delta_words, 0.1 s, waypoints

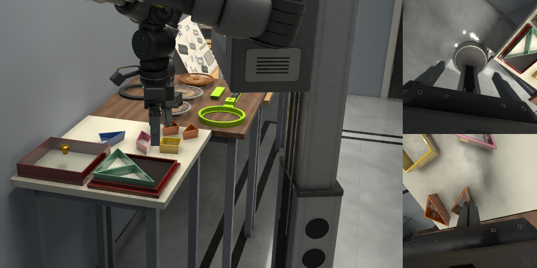R -99 793 1941, 9 99 -4, -92 10 38, 2. L -97 537 1282, 0 100 0, -10 0 99, 110. Camera 821, 1 39 92, 100 -2 0

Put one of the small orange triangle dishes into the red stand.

R left 8 up 24 near 18 cw 6 close 2 L right 0
